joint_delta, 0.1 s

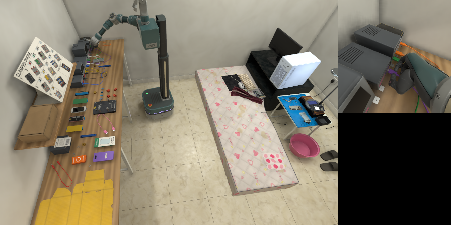R joints 85 43 -122 65 -127 64 -32, 663 -435 26, 40 -5 -92, -10 -100 1, 2, tips 20 34 106, 18 57 108, 6 45 62, -10 43 56, -22 42 51. Torso joints 703. Base. Camera 262 1647 1305, -15 -58 -80, -97 26 -1

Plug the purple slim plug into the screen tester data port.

R496487505476512503493498t502527481i506476481m500500501r500500500l500500500 B500500500
